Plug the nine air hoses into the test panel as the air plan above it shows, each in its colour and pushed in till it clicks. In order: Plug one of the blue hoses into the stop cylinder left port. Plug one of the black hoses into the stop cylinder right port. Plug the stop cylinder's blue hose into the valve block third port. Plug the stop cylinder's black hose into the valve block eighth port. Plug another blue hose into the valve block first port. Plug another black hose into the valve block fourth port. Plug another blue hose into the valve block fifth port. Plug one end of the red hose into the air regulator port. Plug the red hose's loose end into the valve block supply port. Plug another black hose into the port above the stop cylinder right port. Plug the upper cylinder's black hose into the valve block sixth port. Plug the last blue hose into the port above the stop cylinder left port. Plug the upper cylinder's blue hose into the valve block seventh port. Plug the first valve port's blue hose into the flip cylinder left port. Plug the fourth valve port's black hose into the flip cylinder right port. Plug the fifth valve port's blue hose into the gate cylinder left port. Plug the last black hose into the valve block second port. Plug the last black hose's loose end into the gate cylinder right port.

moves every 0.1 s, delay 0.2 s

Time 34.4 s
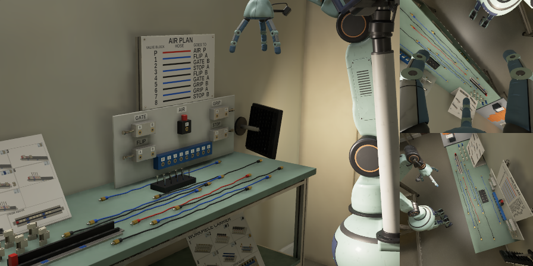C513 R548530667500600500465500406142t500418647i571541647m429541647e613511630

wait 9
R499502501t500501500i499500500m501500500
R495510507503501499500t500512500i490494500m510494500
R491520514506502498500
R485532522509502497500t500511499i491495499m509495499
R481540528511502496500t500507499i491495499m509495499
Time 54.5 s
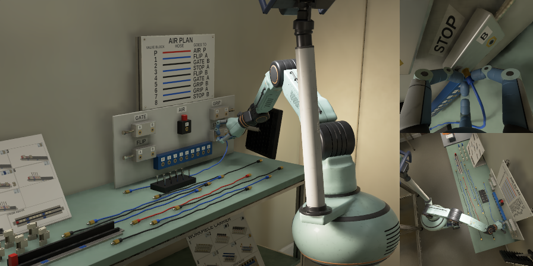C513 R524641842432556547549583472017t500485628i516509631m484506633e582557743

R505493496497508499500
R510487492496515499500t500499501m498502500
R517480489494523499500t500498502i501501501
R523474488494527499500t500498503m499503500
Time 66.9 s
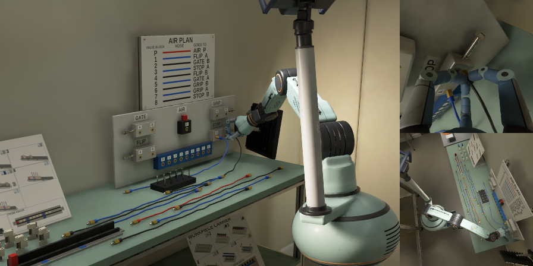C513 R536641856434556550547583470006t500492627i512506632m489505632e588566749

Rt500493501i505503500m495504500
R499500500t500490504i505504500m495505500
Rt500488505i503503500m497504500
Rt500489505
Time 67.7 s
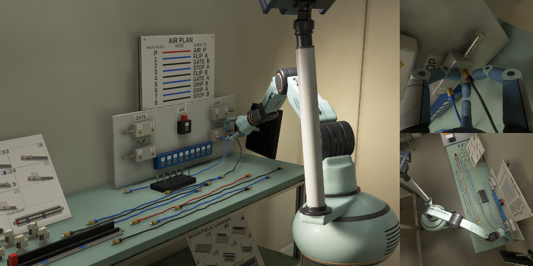C513 R536641855433555550547583470024t500480630i517510632m483510632e588565749

R505492493492514506500t500495504
R508488487489520508500t500498502
R507486478487523510500t500504499
R500489467484524511500t500506497
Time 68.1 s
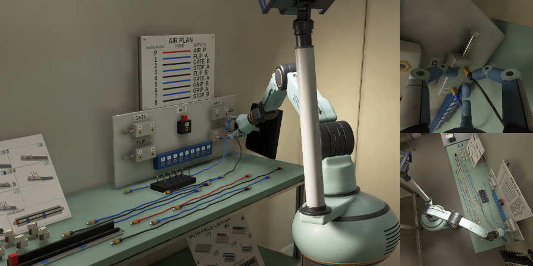C513 R538638853437555555536583457027t500474636i517510633m483510632e587561746

R491494458483523511500
R485497452482522510500t500503498
R482499448482522510500
R479500446482522510500
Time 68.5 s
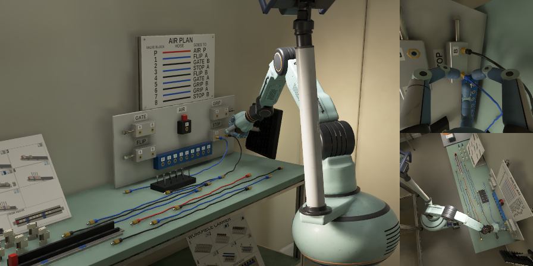C513 R537634838448559562502573432024t500480633i517510633m483510632e584545735

R476502447482521510500
R472503448482521509500
R469504450483521509500
R468505451483520509500
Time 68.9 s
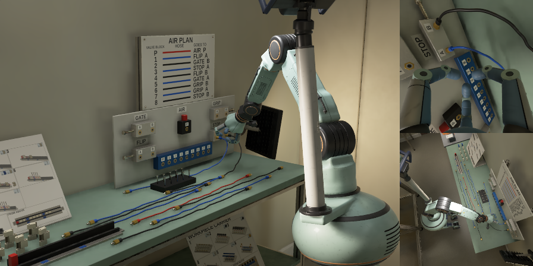C513 R528634816458568560468551420023t500481633i517510633m483510632e578534721

R465507451483519509500
R461508451482520509500
R458509449480521509500
R456509448479521510500
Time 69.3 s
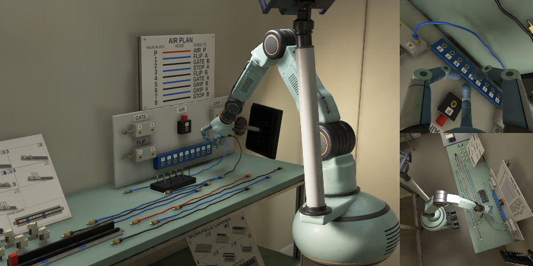C513 R514636795466577554438524425023t500481633i517510633m483510632e572529710

R456509449478521509500
R456508451477522508500
R455509454476522508500
R453509456475522508500
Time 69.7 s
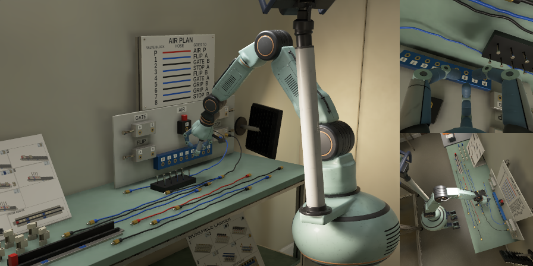C513 R495640773470587538415494448023t500481633i517510633m483510632e564530704

R450511459474522508500
R449512462473522507500
R448513466472522507500
R446513469471521507500
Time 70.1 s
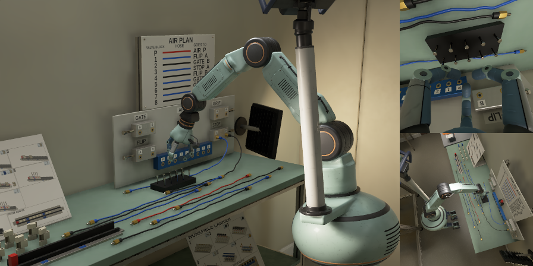C513 R475644754469594515405471486023t500481633i517510633m483510632e555536703

R446515472471519506500
R449518476471518506500
R457520480474516505500
R473518488482511503500
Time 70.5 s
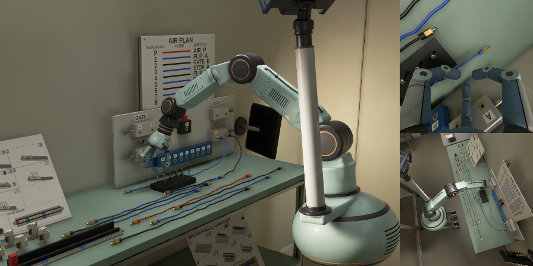C513 R452650739462592486410467529023t500481633i517510633m483510632e542550707

R487513495489506502500
R496506500
R499502501
hold
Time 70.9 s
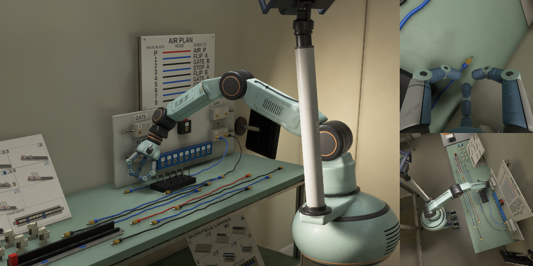C513 R442657734457585471417474549023t500481633i517510633m483510632e535564711

hold
hold
R495509498500501500500
R489518495
R486524493500501500500
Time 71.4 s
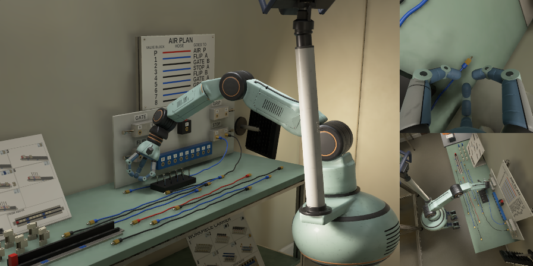C513 R441657734456585471417473549023t500481633i517510633m483510632e535565711

R487525493
R491520495500501500500
R496512498t500505500i495497500m504498501
R499506499
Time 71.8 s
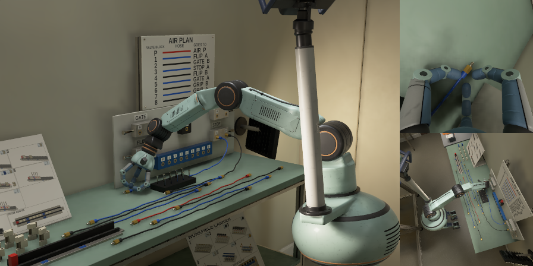C513 R436667731456585471417474550023t500481633i517510633m483510632e531573710

R500504499m504497500
R499504499t500504500i499499499m504497500
R499505500t500499500m504497500
Rm502499500
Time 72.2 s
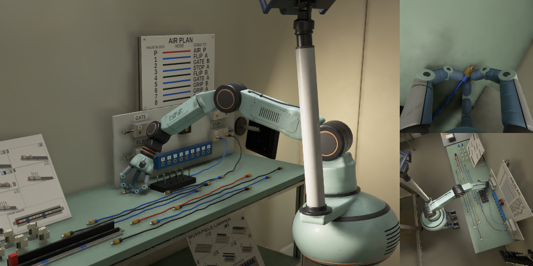C513 R435669731456585472418474550015t500485633i513508633m487508633e530576710

Rt500503498i495497497m503497497
R501501500
R501495501
R503487502i497498499
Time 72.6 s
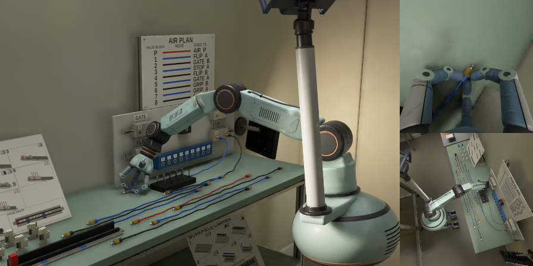C513 R435669731456585472418474551012t500485632i513508632m490507632e530576710

R504480503t500504498m504496497
R505480503t500505497i499499500m505495496
R504484503i498499500m506494495
R503491502t500506497i497498500
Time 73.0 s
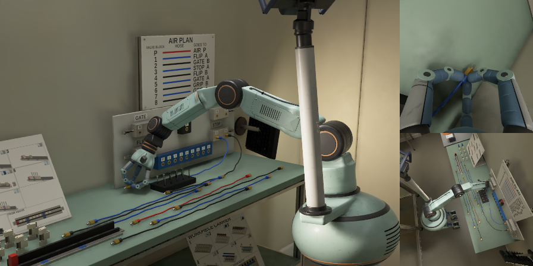C513 R436663731455585472418474551009t500486632i509506630m489507632e531572710

Rt500507496i497498499m507493494
R500500500
Rt500507495i497498499m508492493
hold
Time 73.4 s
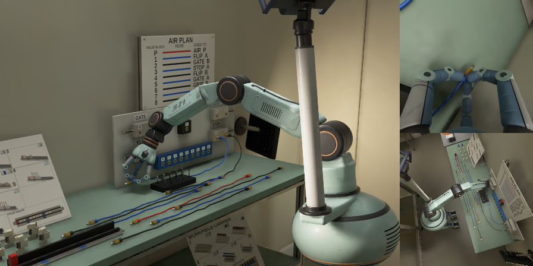C513 R437660732456585472418474550008t500486633i508505630m490508632e532569710

R505498501501504499500
R511495502502510497500i498499499m507491493
R518491503504516496500
R524489504506521496500t500508494i497499499m508490492
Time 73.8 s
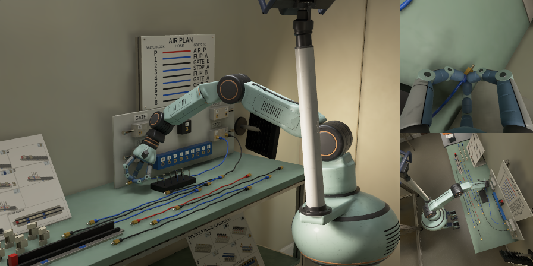C513 R439659732455586474420474554008t500486633i508505631m490508632e533568710

R529487505507524497500t500509493i496498498m509489491
R531487506508525499500t500510492i495497497m510488489
R532487509507525503500
R534488513507525505500
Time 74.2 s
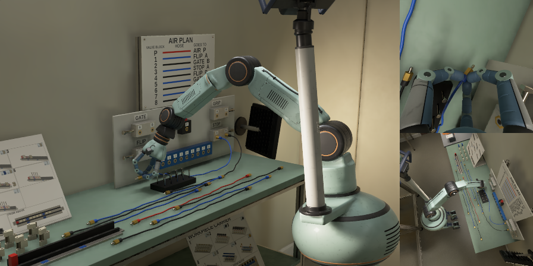C513 R450655735454589496440472574008t500486633i508505630m489507632e540552704

R536489519506524507500i495497498
R536491523504523510500
R537494532503523511500
R537498539503522511500i496498498m510487489
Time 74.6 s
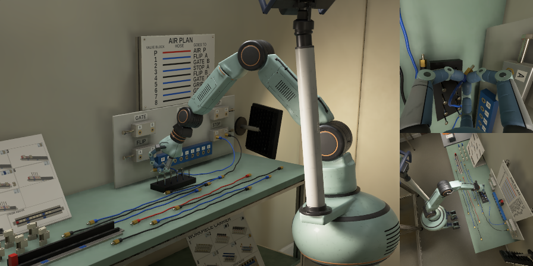C513 R464649742449583522473460588008t500486633i508505631m489507632e549538699

R536502545502519511500
R533502548502518511500
R532502551502517510500i497498499
R531503550502516510500
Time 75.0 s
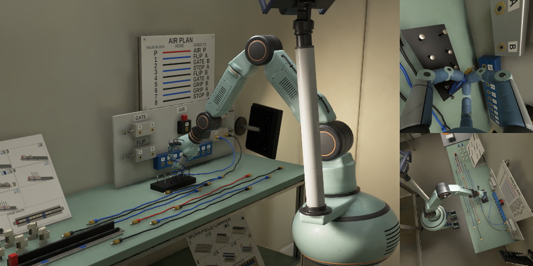C513 R479648760446573541508456589008t500486633i508505631m489507632e556534702

R529506548502516511500
R526508547502515512500i499499500
R514515537501510510500
R500523525500506508500
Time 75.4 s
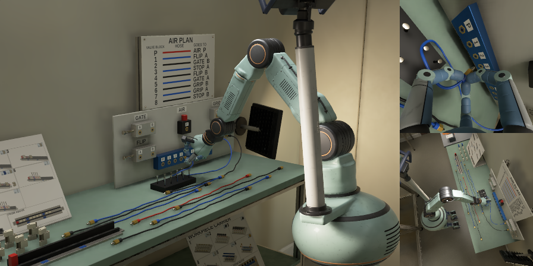C513 R492649781446563555536458583008t500486633i507505630m488505632e559537710

R492521515500503505500
R491512509501501504500t500511491i501498501
R495504504
Rt500508493i503500501m508492492
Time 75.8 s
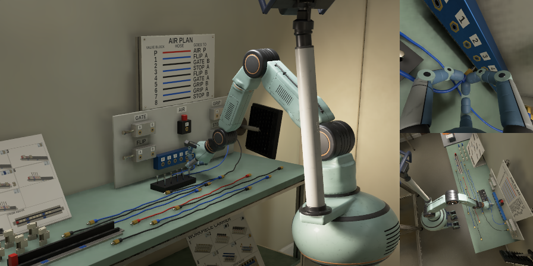C513 R492657792444558560547462580008t500486633i507505631m488505632e556546719

Rt500508494
Rm509492492
R499500500t500509494
R499499501501496500500
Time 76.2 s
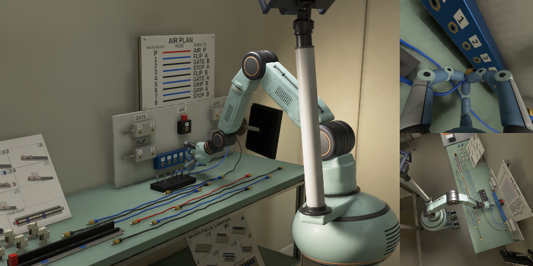C513 R491657792443556560547462580008t500486632i508505630m488506632e555548720

R498498502501491499500
R497497502501490499500
R497497503502491499500
R496498504501493499500
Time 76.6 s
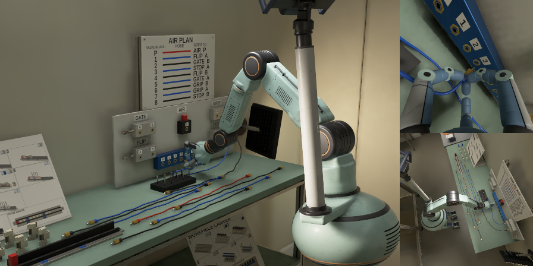C513 R490657793439556556540461583008t500487632i508505630m489506632e556548721

R494499505
R494499505
R496498504
R497497503i501500502m509491491
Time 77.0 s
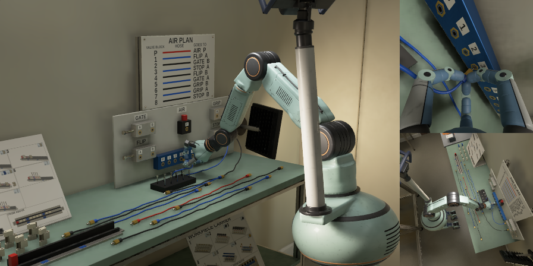C513 R488656794436556552533460585008t500487632i508505630m489506632e557549723

R497496503t499509494i500500502m511490490
R496495503t499510493i499499501m511490489
R496495503t499510492i498499500m512489488
R496497503t499510492i499499500
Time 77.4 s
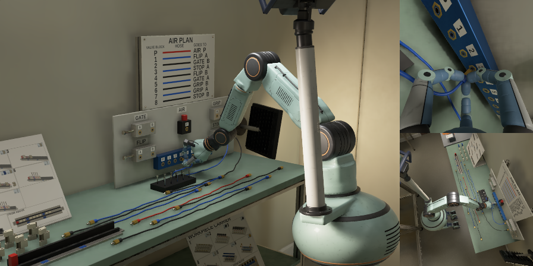C513 R487655795436557552533460585008t500487632i508504631m488506632e557549723

Rt499510492m512489489
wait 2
R497499503t499513491i498499499m515488486
R495499505t499515489i495497497m517487483
R492499507t499514489
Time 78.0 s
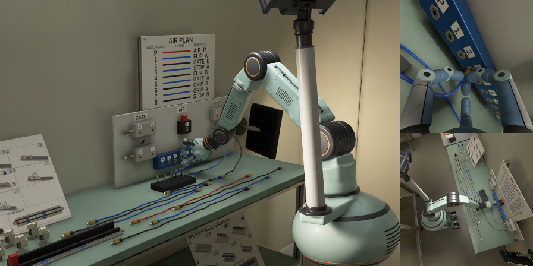C513 R487655795436557552533460585008t500486632i507504631m488506632e557549723

R490499509t499514489m517487484
R488499511t499514489i497498499
R486499512t500513491i490495491m518492487
hold
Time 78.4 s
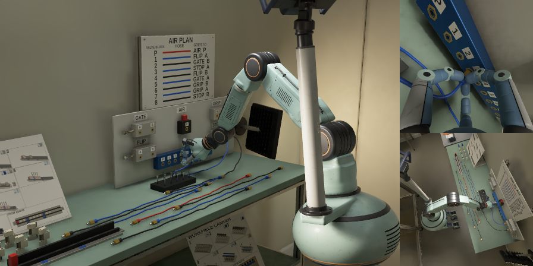C513 R486655796436557552533460585007t500486632i506503628m487505631e557550723

hold
R495500504
R500500500
R501500499
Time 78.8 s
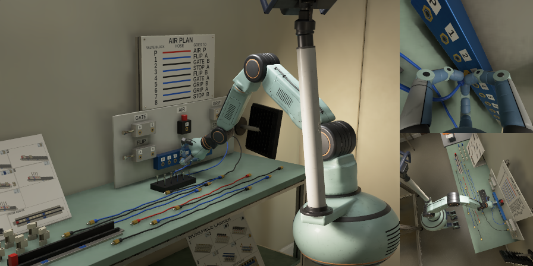C513 R485654797435556552533459585006t500486632i504501627m487505632e556551724

hold
hold
hold
hold
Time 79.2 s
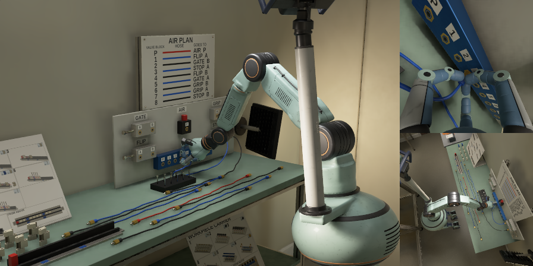C513 R485654797435555552534459585006t500487632i505502628m488506632e557550724

hold
hold
hold
hold
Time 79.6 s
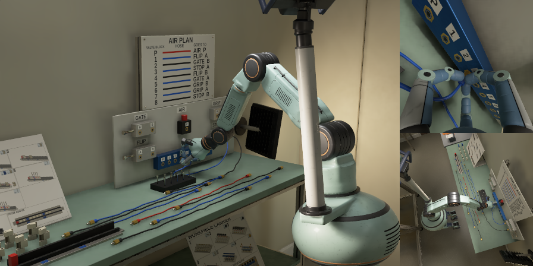C513 R485654797435556552534459585006t500487632i505502628m488506632e557550723

hold
hold
Rt500509494i494497494m513493490
Rt500503498i498499498m504498497
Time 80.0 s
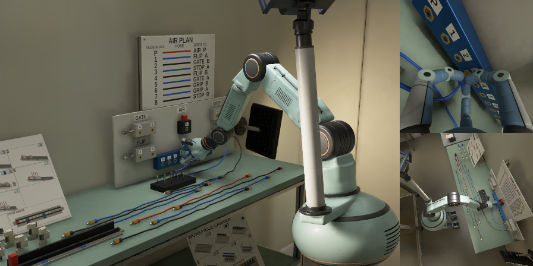C513 R485654797435556552534459585006t500487632i505502628m488506632e557550723

Rt500499500i501501500m499500500
Rt500496500i503502500m497501500
Rt500494500i507504501m495502500
Rt500494500i511507503m494503500
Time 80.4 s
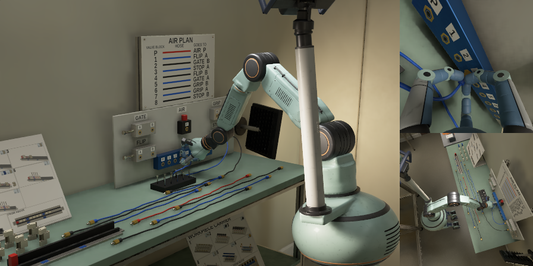C513 R485654797435556552534459585007t500486632i505502628m487507633e557550723

Rt500497500i513508505m497502500
Ri514509506
Rt500501500i514509506
Ri513508506m501500500
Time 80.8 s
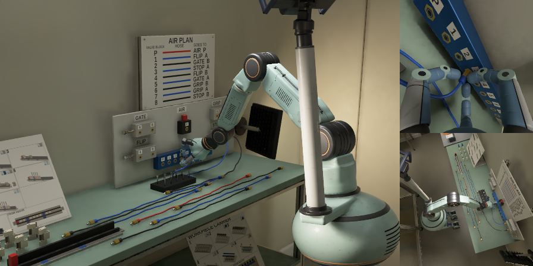C513 R486654797435556552533460585019t500480633i510506628m482509633e557550723

R499500501500500498500i511507505
R502494498499500492500i510506506
R508489494498501485500
R518485491496501477500i505503504
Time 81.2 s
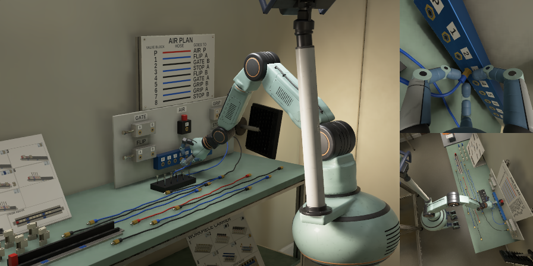C513 R486654796437557552533459585025t500481633i519511631m483509632e557549723

R530485490493501473500i497498500
R537490494490502475500i492496497
R540497498488502478500i492495497
R542501500485502480500
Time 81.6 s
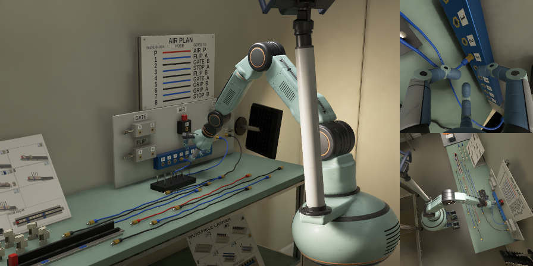C513 R496649793459577549520456587028t500481633i524514636m483509632e560540716

R549501503482502480500
R554503503478501481500
R552508503475501484500
R543512502476501489500
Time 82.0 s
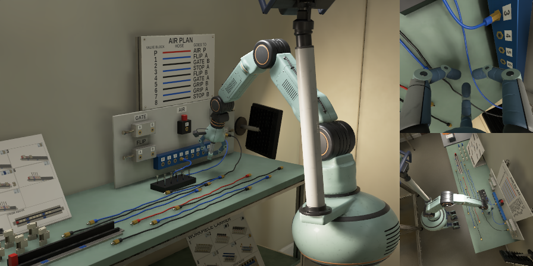C513 R517649793486595529512472595023t500481633i517510633m483509632e565538717

R524514501484500494500
R509513501492499497500
R502508500
R501503500499500499500
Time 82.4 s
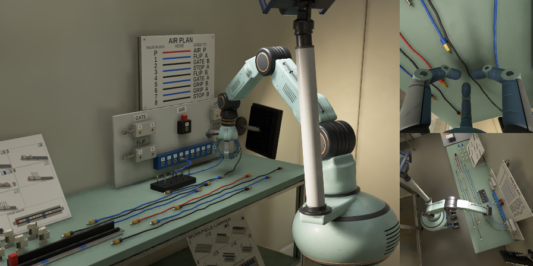C513 R532654793499600502510498600023t500481633i517510633m483509632e568545727

hold
R500500500
R500504499
R501513498
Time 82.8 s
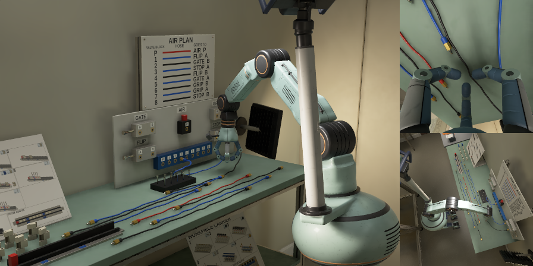C513 R532656793500600500509500600023t500481633i517510633m483509632e567547728

R503523498
R504529498
R503528499
R501521499
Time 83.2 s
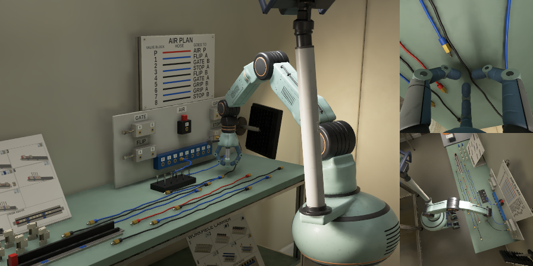C513 R533663792500600500509500600023t500481633i517510633m483509632e566549730

R500511499
R500505499
hold
R501500500
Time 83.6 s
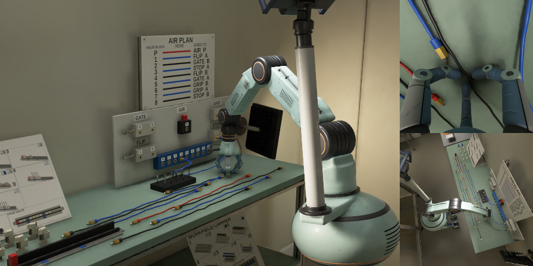C513 R534670792500600500509500600023t500481633i517510633m483509632e565553732

Rt500504500i495498500m504498500
R500501500
Rt500504500i495498500m504498500
Rt500504500i496497500m504498500
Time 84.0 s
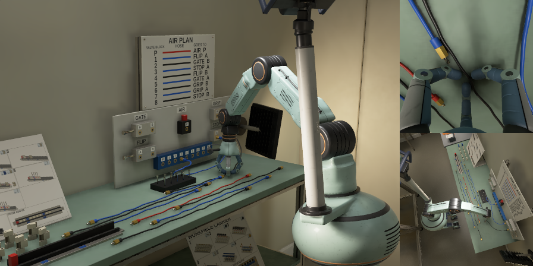C513 R534670792500600500509500600019t500483633i515509633m485509633e565553732

Rt500504500i496497500m504498500
Rt500504500i496497500m504498500
Rt500505500i496497500m504498500
Rt500505500i495497500m505497500
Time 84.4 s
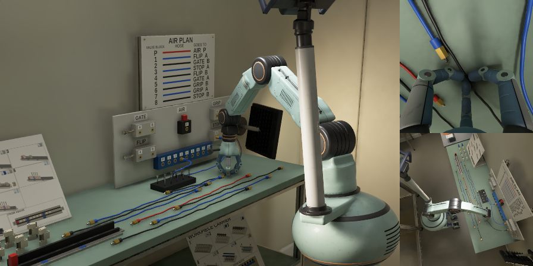C513 R534670792500600500509500600010t500487633i511506633m489506633e565553732

Rt500506499i495497499
Rt500500499i499499499m506497499
Rt500504497i495497496m505497496
Rt500507496i491495494m508496494
